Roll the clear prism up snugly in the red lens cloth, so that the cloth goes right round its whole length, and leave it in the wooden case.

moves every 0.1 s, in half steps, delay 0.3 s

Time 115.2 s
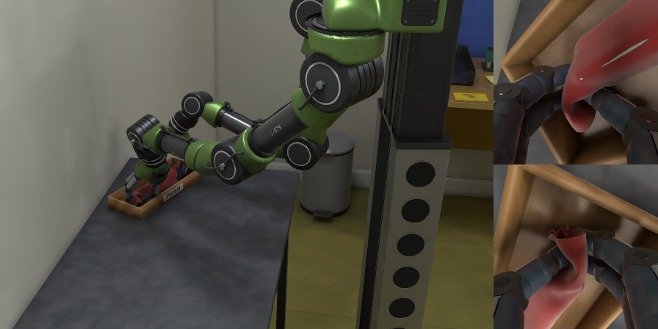C528 R450749700500600499600500495000t500491645i512507646m488507645e543707660 L424749659451587509586546523001t500509645i512491646m488491647e499680592

R501474498i500501500m500501500 L504478498t500510501i500499500m500499500
R501468498 L503470500t500508501
R501462498 L503462500t500498500i500502500m500502500
R503448500 L501448498t500488497i500507498m500506498
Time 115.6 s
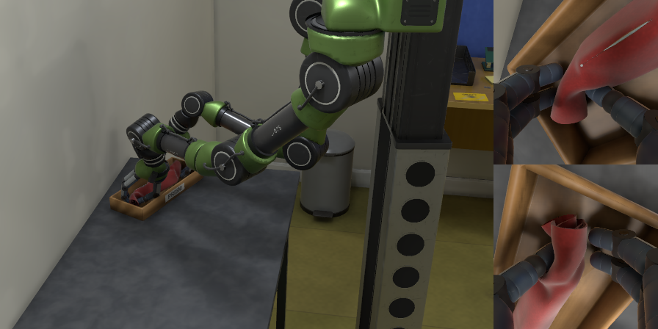C528 R450748700500600499600500495024t500479645i512520647m488520647e543707660 L424748659451587508586546523023t500520645i512480647m488480646e500681592

R504432498t500501500 L504432498t500480494i500512496m500511496
R511418498 L508418499t500480492i500514495m500513495
R521410498 L520410497t500506503i500495502m500496502
R541410498 L541410498
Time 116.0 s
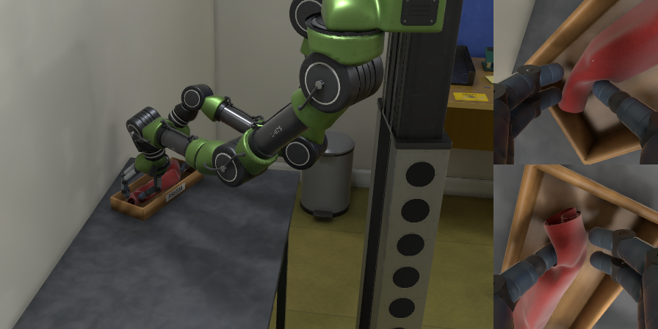C528 R450741700500600500600500495023t500479646i512519646m488519646e541707661 L424741659451587509586546523017t500518644i512484646m488483645e500682591

R557416497 L558416499
R564432498 L564432498i500495501
R556448499 L557450497
R538470499 L537470497m500499500
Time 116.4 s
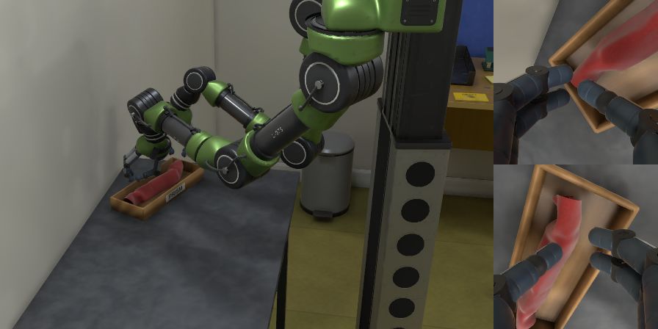C528 R454727700500600500600500495022t500480646i512519646m488519646e541707661 L428727659451587509586546523016t500517645i512484646m488484646e503684591

L517486498
hold
R501498498
hold
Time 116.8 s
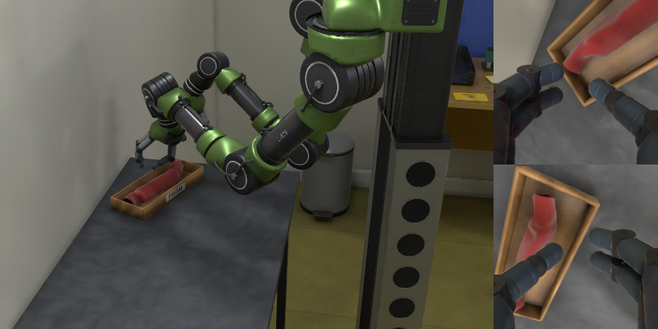C528 R462719700500600499600500495022t500480646i512519646m488519646e543707660 L437719659451587509585546523021t500520646i512481647m488482647e506686590

hold
hold
hold
R502498497 L502498497
